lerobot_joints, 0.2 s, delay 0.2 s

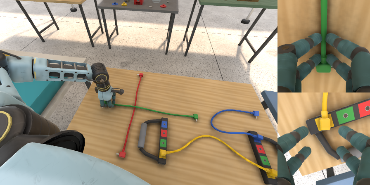R joints 64 86 -80 104 96 -70 13, 411 -393 74, 3 21 -98, 100 4 4, 43, tips 18 -30 131, 19 29 131, -19 29 131, -19 -29 131. L joints 94 84 -123 118 -103 64 -121, 360 364 16, 0 -1 -100, -93 -38 0, 4, tips 19 10 132, 19 -10 132, -19 -10 131, -19 11 131. Torso joints 716. Base. Camera 117 37 590, 53 31 -79, 51 -86 0
{"right_j1.pos": 64.2, "right_j2.pos": 85.9, "right_j3.pos": -79.6, "right_j4.pos": 104.5, "right_j5.pos": 95.6, "right_j6.pos": -70.1, "right_j7.pos": 13.4, "right_grip.pos": 39, "right_thumb_x.pos": 18.3, "right_thumb_y.pos": -29.9, "right_thumb_z.pos": 130.9, "right_index_x.pos": 18.6, "right_index_y.pos": 29.5, "right_index_z.pos": 131.3, "right_middle_x.pos": -18.6, "right_middle_y.pos": 29.3, "right_middle_z.pos": 131.3, "right_ring_x.pos": -18.6, "right_ring_y.pos": -29.2, "right_ring_z.pos": 131.0, "left_j1.pos": 94.2, "left_j2.pos": 84.0, "left_j3.pos": -122.8, "left_j4.pos": 117.6, "left_j5.pos": -103.5, "left_j6.pos": 64.1, "left_j7.pos": -121.4, "left_grip.pos": 4, "left_thumb_x.pos": 18.5, "left_thumb_y.pos": 9.9, "left_thumb_z.pos": 132.3, "left_index_x.pos": 18.6, "left_index_y.pos": -10.2, "left_index_z.pos": 132.2, "left_middle_x.pos": -18.6, "left_middle_y.pos": -10.4, "left_middle_z.pos": 131.3, "left_ring_x.pos": -18.6, "left_ring_y.pos": 11.0, "left_ring_z.pos": 131.4, "t1.pos": 716.1, "forward.pos": 0.0, "left.pos": 0.0, "turn_left.pos": 0.0}

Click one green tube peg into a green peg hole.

{"right_j1.pos": 64.2, "right_j2.pos": 86.0, "right_j3.pos": -79.6, "right_j4.pos": 104.6, "right_j5.pos": 95.6, "right_j6.pos": -70.1, "right_j7.pos": 13.5, "right_grip.pos": 39, "right_thumb_x.pos": 18.3, "right_thumb_y.pos": -30.0, "right_thumb_z.pos": 130.8, "right_index_x.pos": 18.6, "right_index_y.pos": 30.1, "right_index_z.pos": 131.2, "right_middle_x.pos": -18.6, "right_middle_y.pos": 30.1, "right_middle_z.pos": 131.2, "right_ring_x.pos": -18.6, "right_ring_y.pos": -29.3, "right_ring_z.pos": 131.0, "left_j1.pos": 94.7, "left_j2.pos": 84.7, "left_j3.pos": -122.4, "left_j4.pos": 118.3, "left_j5.pos": -103.5, "left_j6.pos": 65.3, "left_j7.pos": -121.4, "left_grip.pos": 0, "left_thumb_x.pos": 18.5, "left_thumb_y.pos": -32.1, "left_thumb_z.pos": 96.3, "left_index_x.pos": 18.6, "left_index_y.pos": 41.8, "left_index_z.pos": 72.2, "left_middle_x.pos": -18.6, "left_middle_y.pos": 39.6, "left_middle_z.pos": 75.3, "left_ring_x.pos": -18.6, "left_ring_y.pos": -39.0, "left_ring_z.pos": 75.4, "t1.pos": 716.0, "forward.pos": 0.0, "left.pos": 0.0, "turn_left.pos": 0.0}
